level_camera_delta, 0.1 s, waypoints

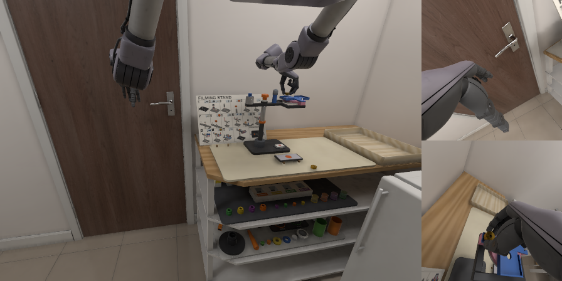R 425 167 1100, 0 100 1, 100 0 -7, 17, tips 15 29 124, 22 61 125, 5 61 125, -12 43 56, -28 40 51. L -368 199 957, 0 100 0, 19 0 -98, 96, tips 15 12 123, 26 -105 124, 5 -106 125, -16 -106 122, -40 -102 103. Base. Camera 471, 0 38 92, 100 -1 0

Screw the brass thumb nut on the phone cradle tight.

R500500500499498500486t502511497i499494498m500494498r500498501l500499501 L500500500 B500500500
